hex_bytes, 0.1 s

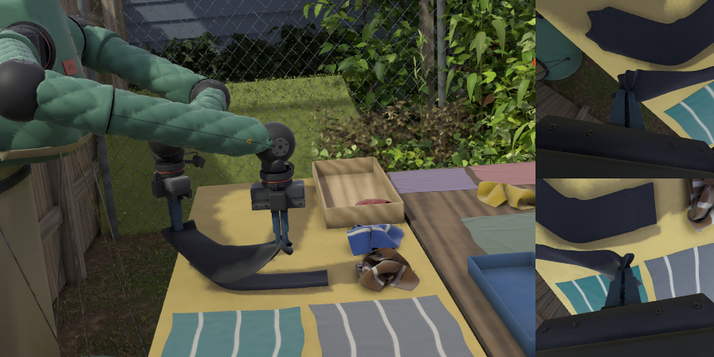R -12 539 1448, 0 100 0, 100 0 -6, 3. L -254 541 1597, 0 100 0, 52 0 -85, 3. Base. Camera 679, -2 27 96, 100 8 0

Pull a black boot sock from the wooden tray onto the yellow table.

82C819827800800800FE38257E0834800800800FC9800800800
